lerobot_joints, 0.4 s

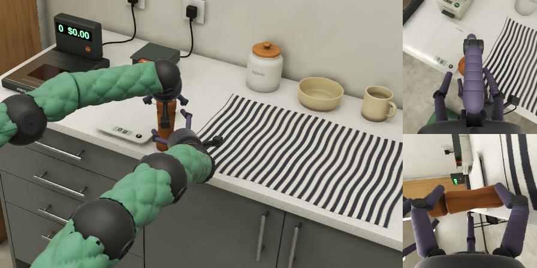R joints 2 60 25 44 103 39 99, 851 1 985, 71 68 -17, 24 -46 -85, 97. L joints -22 61 25 19 -66 56 100, 850 23 1091, 69 34 -64, 67 -63 39, 89. Torso joints 245. Camera -376 -650 1914, 75 35 -56, 45 -89 5
{"right_j1.pos": 2.4, "right_j2.pos": 60.4, "right_j3.pos": 25.2, "right_j4.pos": 44.1, "right_j5.pos": 102.5, "right_j6.pos": 38.9, "right_j7.pos": 98.9, "right_grip.pos": 95, "left_j1.pos": -21.9, "left_j2.pos": 61.1, "left_j3.pos": 25.4, "left_j4.pos": 19.3, "left_j5.pos": -65.7, "left_j6.pos": 56.5, "left_j7.pos": 100.3, "left_grip.pos": 87, "t1.pos": 245.0}

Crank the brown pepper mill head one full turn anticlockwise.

{"right_j1.pos": 6.9, "right_j2.pos": 41.4, "right_j3.pos": 34.3, "right_j4.pos": 59.2, "right_j5.pos": 104.1, "right_j6.pos": 43.4, "right_j7.pos": 92.6, "right_grip.pos": 95, "left_j1.pos": -27.5, "left_j2.pos": 44.6, "left_j3.pos": 36.9, "left_j4.pos": 27.1, "left_j5.pos": -66.8, "left_j6.pos": 60.3, "left_j7.pos": 105.8, "left_grip.pos": 87, "t1.pos": 245.0}
